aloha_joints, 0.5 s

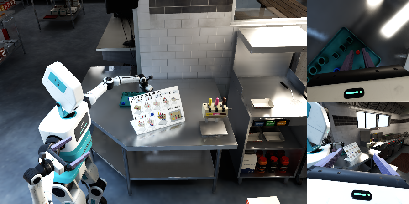R joints 20 52 58 122 -45 91 7, 273 -287 443, 43 90 -7, 87 -43 -23, 128. L joints 95 79 -109 44 92 -61 25, 405 818 44, 20 32 -93, 85 -52 0, 34. Torso joints 381. Base. Camera 887 -1194 1397, -18 81 -56, 98 20 -4
[1.663, 1.380, -1.908, 0.761, 1.599, -1.058, 0.438, 0.27, 0.351, 0.916, 1.005, 2.136, -0.783, 1.597, 0.118, 1.00, 0.381, 0.000, 0.000, 0.000]

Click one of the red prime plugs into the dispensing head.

[1.663, 1.379, -1.908, 0.760, 1.600, -1.058, 0.437, 0.00, 0.351, 0.916, 1.005, 2.136, -0.783, 1.597, 0.118, 1.00, 0.381, 0.000, 0.000, 0.000]
